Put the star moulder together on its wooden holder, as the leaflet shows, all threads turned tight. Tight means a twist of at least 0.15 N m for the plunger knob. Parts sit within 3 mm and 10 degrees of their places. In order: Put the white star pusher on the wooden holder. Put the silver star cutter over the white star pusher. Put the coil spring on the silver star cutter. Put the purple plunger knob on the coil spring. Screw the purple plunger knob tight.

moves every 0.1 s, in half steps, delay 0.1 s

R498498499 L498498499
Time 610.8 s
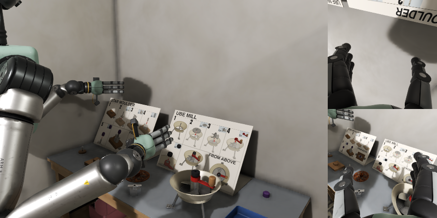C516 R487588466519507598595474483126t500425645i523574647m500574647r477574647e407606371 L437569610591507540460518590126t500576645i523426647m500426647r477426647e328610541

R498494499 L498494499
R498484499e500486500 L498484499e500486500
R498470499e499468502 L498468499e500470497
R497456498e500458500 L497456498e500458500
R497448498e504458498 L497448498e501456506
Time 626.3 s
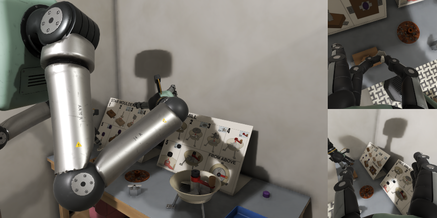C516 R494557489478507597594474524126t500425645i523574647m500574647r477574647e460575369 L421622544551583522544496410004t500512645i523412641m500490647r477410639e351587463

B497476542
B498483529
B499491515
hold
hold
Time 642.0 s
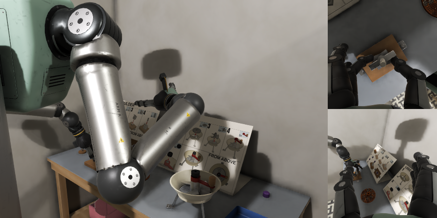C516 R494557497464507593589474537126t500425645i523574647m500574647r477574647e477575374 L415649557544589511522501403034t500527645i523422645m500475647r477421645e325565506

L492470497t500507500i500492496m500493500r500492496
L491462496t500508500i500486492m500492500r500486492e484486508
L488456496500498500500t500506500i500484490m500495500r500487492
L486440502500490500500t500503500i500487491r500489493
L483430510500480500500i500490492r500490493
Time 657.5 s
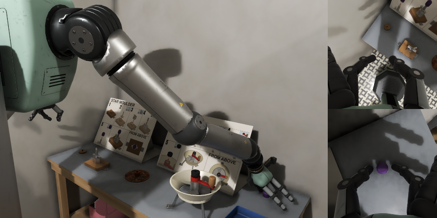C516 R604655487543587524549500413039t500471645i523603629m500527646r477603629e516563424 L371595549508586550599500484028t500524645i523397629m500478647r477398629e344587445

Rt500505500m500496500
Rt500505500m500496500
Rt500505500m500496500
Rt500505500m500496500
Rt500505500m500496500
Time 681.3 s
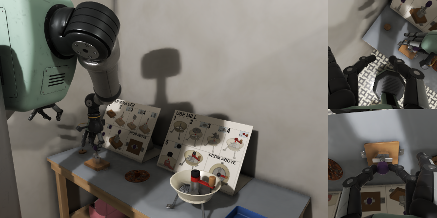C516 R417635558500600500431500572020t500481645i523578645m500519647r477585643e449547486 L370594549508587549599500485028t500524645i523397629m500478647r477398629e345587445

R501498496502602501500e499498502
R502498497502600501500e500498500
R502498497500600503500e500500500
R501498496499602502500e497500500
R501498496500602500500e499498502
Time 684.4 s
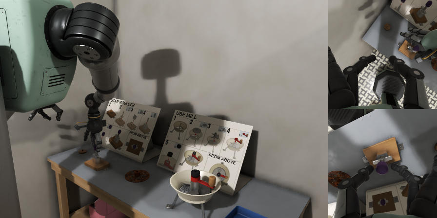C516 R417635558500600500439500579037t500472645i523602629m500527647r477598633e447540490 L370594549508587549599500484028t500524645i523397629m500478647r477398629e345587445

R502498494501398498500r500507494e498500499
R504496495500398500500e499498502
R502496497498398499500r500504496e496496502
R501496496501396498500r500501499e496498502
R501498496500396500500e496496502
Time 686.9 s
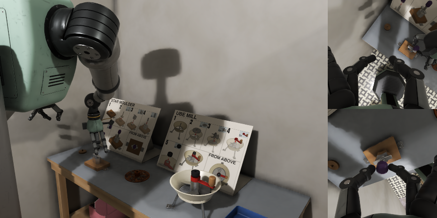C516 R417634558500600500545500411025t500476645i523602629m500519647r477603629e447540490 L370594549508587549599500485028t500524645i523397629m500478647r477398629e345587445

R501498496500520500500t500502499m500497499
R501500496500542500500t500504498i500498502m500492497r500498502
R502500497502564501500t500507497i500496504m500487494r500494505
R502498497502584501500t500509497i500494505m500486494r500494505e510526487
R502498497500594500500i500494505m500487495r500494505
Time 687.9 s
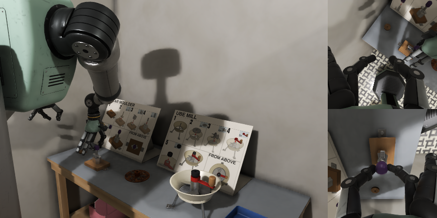C516 R417635558500600500431500428020t500478645i523591638m500516646r477591639e448547487 L370594549508587549599500485028t500524645i523397629m500478647r477398629e345587445

R502498497500600500500i500493504r500497502e498496503
R502498497502600501500i500493504r500499501e499498502
R502498497502602501500e500500500
R502498497500600503500e500500500
R501498496499600502500e499498502
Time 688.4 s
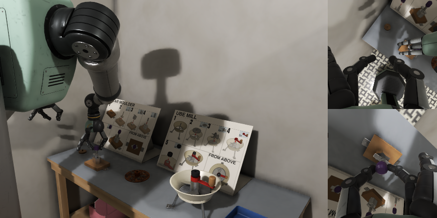C516 R417635558500600500401500514020t500478645i523581644m500516646r477589640e449547487 L370594549508587549599500485028t500524645i523397629m500478647r477398629e345587445

R501498496500602500500e498496503
R501496496500602500500e499498502
R502496497500600500500e500500500
R501498496500600500500e498500499
R501498496502600501500e500498500
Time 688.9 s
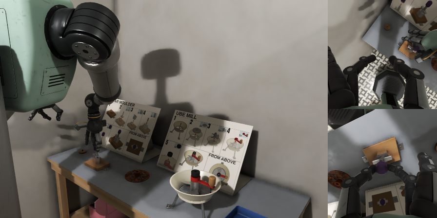C516 R417635558500600500454500589020t500478645i523580644m500516646r477587641e449547486 L370594549508587549599500485028t500524645i523397629m500478647r477398629e345587445

R501498496502602501500e500496503
R502498497500600503500e499498502
R501498496499600502500e499498502
R501496496500600500500e499496502
R501496496500598500500e499498502
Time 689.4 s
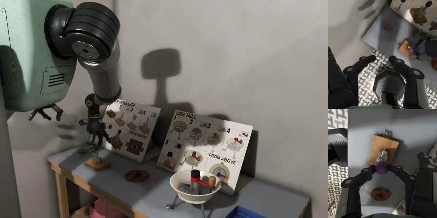C516 R417635558500600500545500589020t500478645i523580644m500516646r477587641e449548486 L370594549508587549599500484028t500524645i523397629m500478647r477398629e345587445

R501498496502580501500e499496502
R501498496502560501500
R502496497500534500500
R501498496
hold
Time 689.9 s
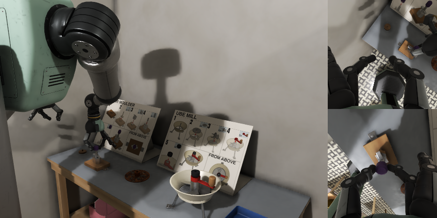C516 R417635557500600500590500544020t500478645i523580644m500516646r477587641e449548485 L370594549508587549599500485028t500524645i523397629m500478647r477398629e345587445

hold
R502498497502502501500t500506498m500491497
R502498497502506501500t500502499m500497499
R501498496500506500500t500499500m500501500r500501500e497490508
R500496497500504500500e496484512
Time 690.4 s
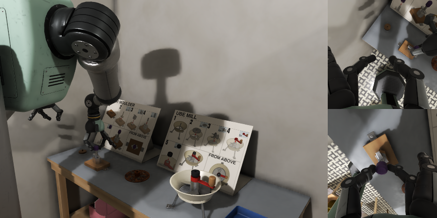C516 R417635557500600500591500541022t500478645i523580644m500517647r477587641e449548486 L370594549508587549599500485028t500524645i523397629m500478647r477398629e345587445

R500496497500496500500t500499500
R502498497500482500500t500499500m500501500r500500501
R502498497500456500500t500497500m500503500r500499501
R501498496500434500500t500493500i500507496m500509500r500504497
R501496496500416500500t500494500i500513492m500507500r500509493
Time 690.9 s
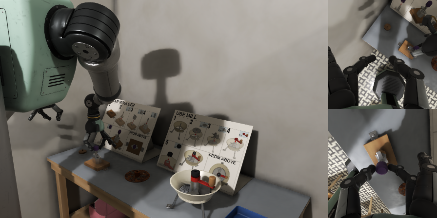C516 R417635558500600500584500555026t500476645i523580644m500520647r477588641e449546487 L370594549508587549599500485028t500524645i523397629m500478647r477398629e345587445

R502496497500404500500t500497500i500517489r500508494
R502496497498400499500i500513491r500508494
R502498497498398499500t500501500i500510493r500511491e492486507
R501496496500396500500i500506495r500510491e501502498
R502498494500398500500e501502498
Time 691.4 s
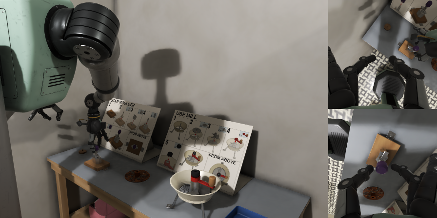C516 R417635558500600500511500599037t500471645i523599632m500526647r477594636e447541490 L370594549508587549599500485028t500524645i523397629m500478647r477398629e345587445

R502496497501398498500e499496502
R501498496501398498500i500502498e497500500
R501496496500398500500r500505495e498500499
R502496497498396499500e500498500
R502498497500396500500e497498500
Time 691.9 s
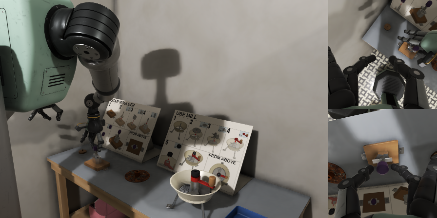C516 R417634558500600500419500558037t500472645i523601631m500526647r477597634e447542489 L370594549508587549599500485028t500524645i523397629m500478647r477398629e345587445

R501498496500396500500e499498502
R501496496501398498500i500503497e499496502
R501496496501398498500e499498502
R502498497500398500500e499498502
R502498497500396500500
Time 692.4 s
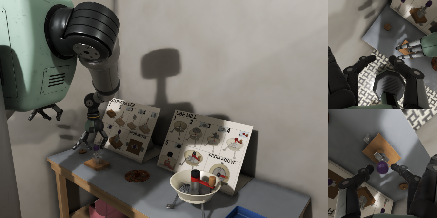C516 R417634558500600500406500466037t500472645i523601631m500526647r477598633e447542489 L370594549508587549599500484028t500524645i523397629m500478647r477398629e345587445

R502498497501396498500e495492504
R501496496501396498500e496494502
R502498494498398499500e497496500
R501496496500398500500
R501498496500396500500e498496503
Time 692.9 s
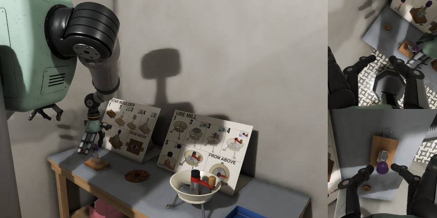C516 R417634558500600500466500406037t500472645i523601631m500526647r477598633e447541490 L370594549508587549599500485028t500524645i523397629m500478647r477398629e345587445

R501498498501400498500
R501500496501418498500
R501496496500442500500e500498500
R501496496500468500500
hold
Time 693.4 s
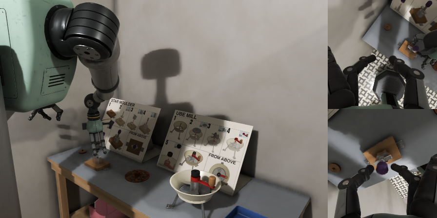C516 R417634558500600500547500412037t500472645i523601631m500526647r477598633e447540490 L370594549508587549599500485028t500524645i523397629m500478647r477398629e345587445

hold
hold
R502498497500502500500t500503500i500502498m500496500
R502498497500504500500t500505500m500494500
R501496496500506500500t500505500
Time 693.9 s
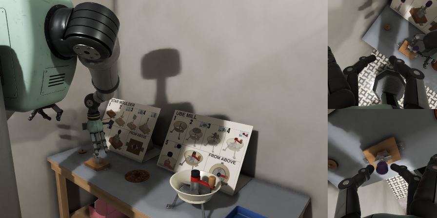C516 R417635558500600500547500412032t500474645i523600631m500523647r477598633e447540490 L370594549508587549599500485028t500524645i523397629m500478647r477398629e345587445

R499496494502506501500t500505500m500494500
R501498496502506501500t500505500m500494500
R504500495500506500500t500505500m500494500
R502498497500510500500t500501500m500497499
R501500496500520500500t500504499i500501499m500492497r500503497
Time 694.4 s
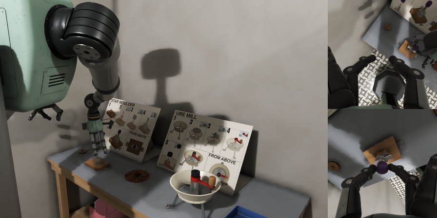C516 R417635558500600500542500409022t500478645i523600632m500519647r477598633e447541490 L370594549508587549599500485028t500524645i523397629m500478647r477398629e345587445

R501500496500542500500t500507497i500498502m500488495r500499500
R501498496502564501500t500509497i500494504m500487495r500497503
R502498497502584501500t500509497i500493505r500496503
R502498497502594501500i500494505r500497502
R501496498500598500500i500493504m500487496r500496502
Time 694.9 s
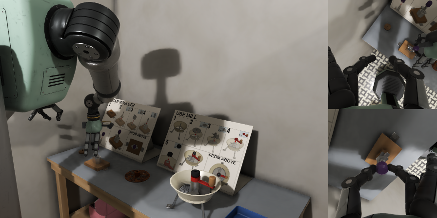C516 R417635557500600500488500401020t500479645i523593637m500517646r477593637e448544488 L370594549508587549599500485028t500524645i523397629m500478647r477398629e345587445

R501498498499600502500i500493504r500495503e498502499
R500498497502602501500i500494504r500494504e498494503
R502498497502600501500i500493504r500493504e499492504
R502498497500600500500e499490504
R504498495500600500500i500497501r500498501e498490506
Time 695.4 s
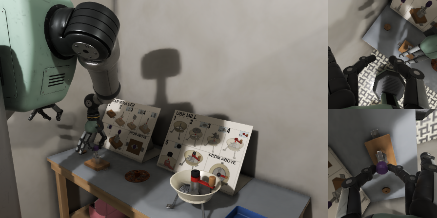C516 R417635558500600500413500451020t500479645i523583643m500517646r477584643e448545487 L370594549508587549599500485028t500524645i523397629m500478647r477398629e345587445

R502498497502600501500i500498501r500498501e498490506
R502498497502602501500i500497501r500498501e498490506
R502498497499602502500
R501496496499600502500e498502499
R502498494500600500500e501502498
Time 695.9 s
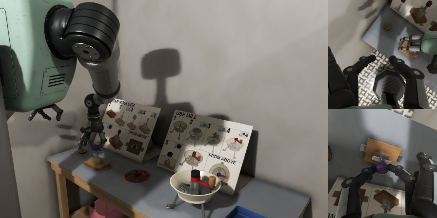C516 R417635558500600499409500542020t500479645i523578645m500517647r477581644e448544488 L370594549508587549599500485028t500524645i523397629m500478647r477398629e345587445

R504498495502600501500e501502498
R502498497502602501500e501504498
R501498496500602500500e498502499
R501498496499600502500e498502499
R501496496502600501500e500500500
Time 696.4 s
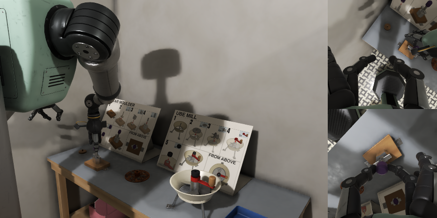C516 R417635558500600500481500598020t500479645i523578645m500517647r477581644e448546487 L370594549508587549599500484028t500524645i523397629m500478647r477398629e345587445

R501498496502600501500e501502498
R501498496499600502500e500504497
R501498496499600502500e498502499
R501498496500598500500e499498502
R501498496500582500500e499496502
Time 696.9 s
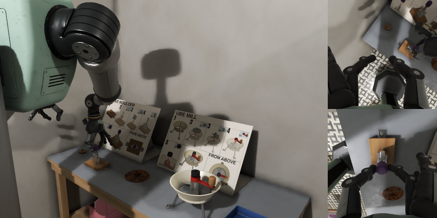C516 R417635558500600500568500573020t500479645i523578645m500517647r477581644e449547486 L370594549508587549599500484028t500524645i523397629m500478647r477398629e345587445

R501496496502560501500e499496502
R501496496502532501500
R501498496
hold
hold
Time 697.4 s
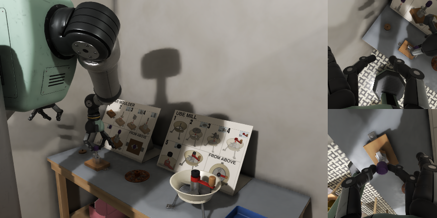C516 R417635557500600500590500543020t500479645i523578645m500517647r477581644e449548486 L370594549508587549599500485028t500524645i523397629m500478647r477398629e345587445

hold
R501498496500502500500t500507498m500490497r500499500
R501498496500506500500t500502499m500497499
R500496497499506502500t500499500m500501500r500501500
R501498498499504502500r500501500
R502498497500496500500t500499500
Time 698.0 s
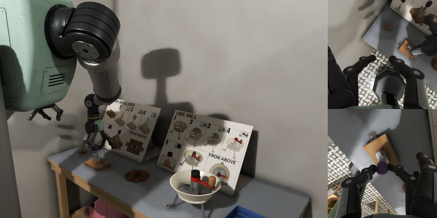C516 R417635557500600500591500541022t500479645i523578645m500519647r477580644e449547486 L370594549508587549599500485028t500524645i523397629m500478647r477398629e345587445

R501498496500482500500t500499500m500501500
R501498496500458500500t500497500m500503500
R501496496500434500500t500493500i500508496m500508500r500507496
R502496497500414500500t500494500i500514492r500512493
R502496497500402500500t500497500i500514492m500504500r500516489
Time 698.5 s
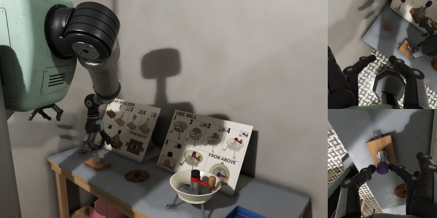C516 R417635557500600500570500571032t500474645i523582643m500524647r477585642e448543488 L370594549508587549599500485028t500524645i523397629m500478647r477398629e345587445

R502496497501398498500i500513491r500513490e496484509
R502496497501396498500i500510493r500508494e499498502
R501496496500396500500i500508494r500506495e500504497
R502496494498398499500i500506495e498502499
R504498495500398500500r500502498e499498502
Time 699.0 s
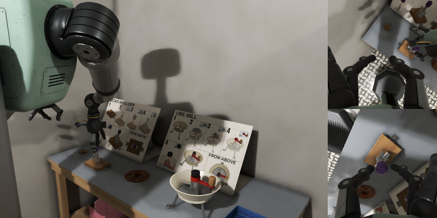C516 R417635558500600500490500600037t500472645i523599632m500526647r477600631e447542489 L370594549508587549599500485028t500524645i523397629m500478647r477398629e345587445

R501498496500396500500e498496503
R502496497501396498500e497498500
R501496496501396498500e496496502
R501496496500396500500e498494503
R501496496500396500500
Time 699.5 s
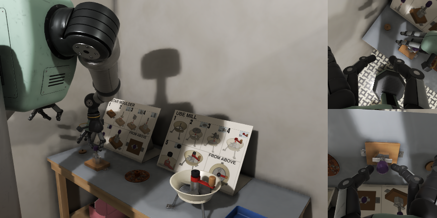C516 R417635558500600500413500549037t500472645i523602629m500526647r477602629e448542489 L370594549508587549599500485028t500524645i523397629m500478647r477398629e345587445

R502496497501398498500e494490505
R502496497501398498500e496490505
R501498496498396499500e496494502
R501498496498396499500
R501498496500396500500e498494503
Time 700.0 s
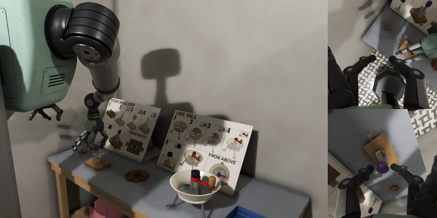C516 R417634557500600499416500446037t500472645i523602629m500526647r477602629e446540490 L370594549508587549599500485028t500524645i523397629m500478647r477398629e345587445

R501496498503396500500
R501498496501396498500e500498500
R501496496500396500500e496496502
R501498496500396500500e496496502
R502498497501400498500e496494502
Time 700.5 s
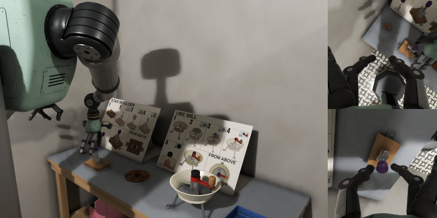C516 R417634558500600500488500401037t500472645i523602629m500526647r477602629e447540490 L370594549508587549599500485028t500524645i523397629m500478647r477398629e345587445

R502496497501418498500e497498500
R501496496500440500500
R501498496500468500500
R502498497500488500500
R501498496500498500500
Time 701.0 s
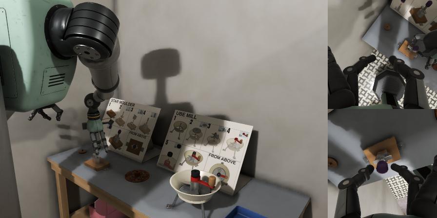C516 R417634558500600500551500414037t500472645i523602629m500526647r477602629e446539491 L370594549508587549599500485028t500524645i523397629m500478647r477398629e345587445

R501496496
hold
Re504506498
L502504497
R502496497e506514502 L501514498e496516505
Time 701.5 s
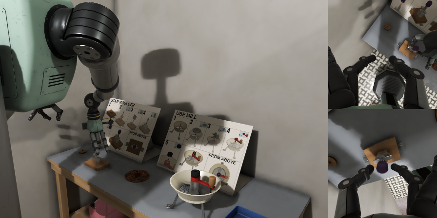C516 R417634558500600500552500414037t500472645i523602629m500526647r477602629e447540490 L370594549508587549599500485028t500524645i523397629m500478647r477398629e345587445

Re508522503 L500522497e498528506
Re509526504 L500528497e504534505
R502496497e506522505 L502528497e502532504
Re506520505 L502526497e501530506
R501498496e502514504 L502520497e501524506
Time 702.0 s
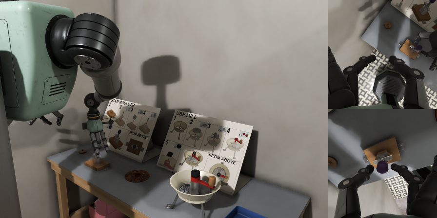C516 R417634558500600500552500414037t500472645i523602629m500526647r477602629e449546491 L370601549508587549599500484028t500524645i523397629m500478647r477398629e345594445

Re500508503 L501512498e501514506
R501498496 L500504497e499506504
Le499500504
hold
hold
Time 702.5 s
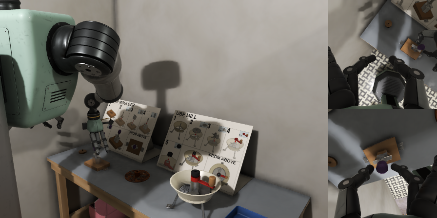C516 R417634558500600500552500414037t500472645i523602629m500526647r477602629e450549491 L370604549508587549599500485028t500524645i523397629m500478647r477398629e345597445

hold
R501498496500502500500t500503500m500496500
R501498496500504500500t500505500m500494500
R502498497500506500500t500505500m500494500
R502498497502506501500t500505500m500494500
R500498497502506501500t500505500m500494500
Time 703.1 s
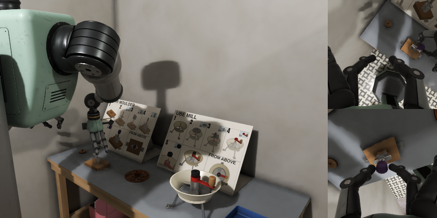C516 R417634558500600500549500413027t500476645i523602629m500521647r477602629e449549491 L370604549508587549599500485028t500524645i523397629m500478647r477398629e345597445

R501500496500506500500t500505500m500494500
R502498497500510500500t500502499i500500501m500495498
R502500497500520500500t500505498i500497503m500491496r500496503
R502500497500542500500t500508497i500494505m500486494r500494505
R501498496500564500500i500494505m500487495r500494505
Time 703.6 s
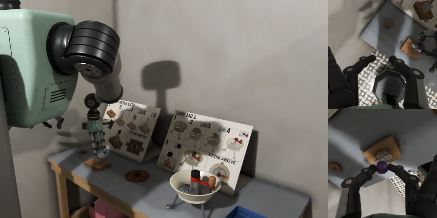C516 R417634558500600500531500405021t500478645i523600631m500517646r477599632e450550491 L370604549508587549599500485028t500524645i523397629m500478647r477398629e345597445

R501498496502582501500t500509497i500494505r500494505
R501498496502594501500i500494505r500494505
R502498497500600500500i500493505r500493505
R501498498500602500500i500493505r500493504
R501498498502600501500r500494504
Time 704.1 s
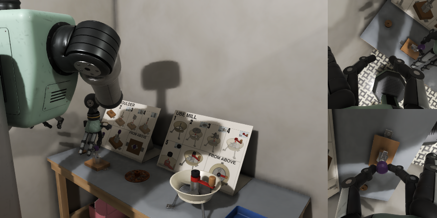C516 R417635558501600500447500415021t500479645i523590639m500517646r477589639e449555488 L370604549508587549599500485028t500524645i523397629m500478647r477398629e345597445

R501498496502598501500i500495503r500493504e500506497
R502498497502598501500i500497501r500493504e500494503
R502498497500600503500i500498501r500496502e499492504
R501498496499600502500i500497502r500497501e500496503
R501498496500600500500i500495502r500498501e498496503
